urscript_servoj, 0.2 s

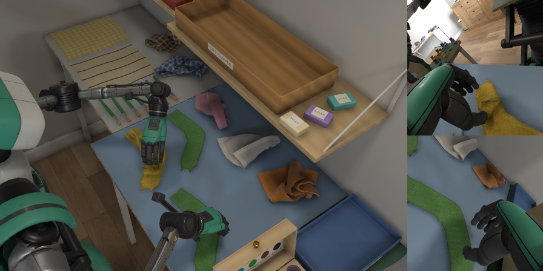R joints 68 96 -61 130 67 -52 37, 463 -326 83, 0 0 -100, 99 11 0, 42, tips 15 18 124, 21 75 125, 4 76 125, -13 76 122, -27 78 109. L joints 77 21 -59 75 109 -99 -81, 478 14 74, -13 -12 -98, 68 71 -18, 45, tips 15 -17 125, 21 -77 126, 4 -77 125, -12 -78 122, -28 -79 109. Torso joints 172. Base. Camera 144 -751 1092, 39 54 -75, 82 -58 1
servoj([1.1829, 1.6755, -1.0657, 2.2705, 1.1732, -0.9084, 0.6498]) # right
rq_move(142) # right
set_thumb([0.015, 0.018, 0.124]) # right
set_index([0.021, 0.075, 0.125]) # right
set_middle([0.004, 0.076, 0.125]) # right
set_ring([-0.013, 0.076, 0.122]) # right
set_little([-0.027, 0.078, 0.109]) # right
servoj([1.3401, 0.3745, -1.0293, 1.3009, 1.8984, -1.7268, -1.4170]) # left
rq_move(136) # left
set_thumb([0.015, -0.017, 0.125]) # left
set_index([0.021, -0.077, 0.126]) # left
set_middle([0.004, -0.077, 0.125]) # left
set_ring([-0.012, -0.078, 0.122]) # left
set_little([-0.028, -0.079, 0.109]) # left
set_torso([0.172])
set_base([0.000, 0.000, 0.0000])

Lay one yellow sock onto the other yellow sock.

servoj([1.1842, 1.6769, -1.0644, 2.2720, 1.1747, -0.9092, 0.6497]) # right
set_index([0.021, 0.076, 0.125]) # right
set_middle([0.004, 0.075, 0.125]) # right
set_little([-0.028, 0.078, 0.109]) # right
servoj([1.3739, 0.3862, -1.0769, 1.4026, 1.8179, -1.6934, -1.3472]) # left
set_little([-0.028, -0.080, 0.109]) # left
set_base([0.000, 0.000, 0.0002])
